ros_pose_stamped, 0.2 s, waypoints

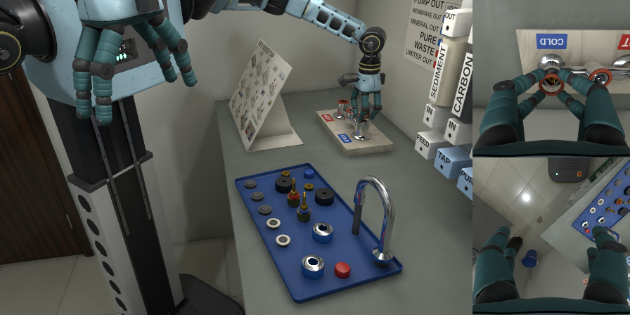R 366 -187 445, 0 0 -100, 0 100 0, 112, tips 19 -66 131, 19 66 131, -19 66 131, -19 -66 131. L 379 593 109, 0 0 -100, -70 71 0, 16, tips 18 17 130, 19 -16 130, -19 -17 130, -19 17 130. Base. Camera 717 -435 586, -56 66 -51, 79 61 -7
right_pose: {position: {x: 0.3659, y: -0.1866, z: 0.4446}, orientation: {x: 0.000, y: -1.000, z: 0.000, w: 0.001}}
right_gripper: {position: 0.1117}
right_thumb: {thumb_x: 0.0186, thumb_y: -0.0659, thumb_z: 0.1312}
right_index: {index_x: 0.0186, index_y: 0.0657, index_z: 0.1312}
right_middle: {middle_x: -0.0186, middle_y: 0.0657, middle_z: 0.1312}
right_ring: {ring_x: -0.0186, ring_y: -0.0657, ring_z: 0.1312}
left_pose: {position: {x: 0.3795, y: 0.5934, z: 0.1088}, orientation: {x: 0.378, y: -0.926, z: 0.000, w: 0.002}}
left_gripper: {position: 0.0162}
left_thumb: {thumb_x: 0.0185, thumb_y: 0.0166, thumb_z: 0.1304}
left_index: {index_x: 0.0186, index_y: -0.0159, index_z: 0.1304}
left_middle: {middle_x: -0.0186, middle_y: -0.0168, middle_z: 0.1302}
left_ring: {ring_x: -0.0186, ring_y: 0.0174, ring_z: 0.1300}
base: {forward: 0.0000, left: 0.0000, turn_left: 0.000}

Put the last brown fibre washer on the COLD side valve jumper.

left_pose: {position: {x: 0.3793, y: 0.5928, z: 0.1078}, orientation: {x: 0.378, y: -0.926, z: 0.000, w: 0.002}}
left_gripper: {position: 0.0016}
left_thumb: {thumb_x: 0.0183, thumb_y: 0.0126, thumb_z: 0.1293}
left_index: {index_x: 0.0186, index_y: -0.0083, index_z: 0.1276}
left_middle: {middle_x: -0.0186, middle_y: -0.0102, middle_z: 0.1283}
left_ring: {ring_x: -0.0186, ring_y: 0.0108, ring_z: 0.1277}
base: {forward: -0.0002, left: 0.0002, turn_left: 0.000}
